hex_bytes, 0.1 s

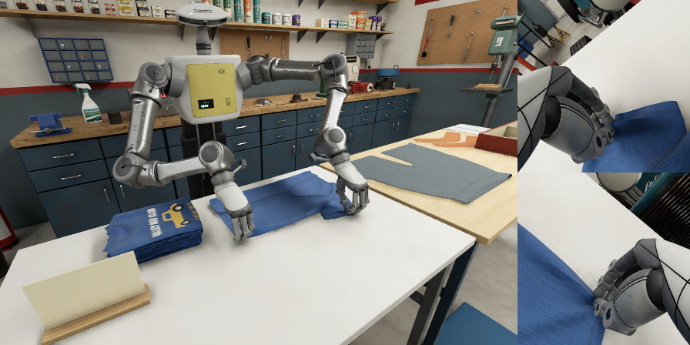R -60 435 562, 1 100 -1, 51 -2 -86, 0, tips 19 50 129, 24 64 133, 6 64 133, -11 65 131. L 277 435 671, 1 100 -1, -51 2 86, 0, tips 19 -49 129, 24 -64 133, 6 -63 133, -11 -66 131. Base. Camera 450, -1 41 91, 100 3 0

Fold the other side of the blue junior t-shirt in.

8017F7805800800800FFF8018147F67FB7EA7FD8017EC7FE8007EC800801809801800800800FFF8017EC7FA7FB80C7FE80180E7FC800800800800800800
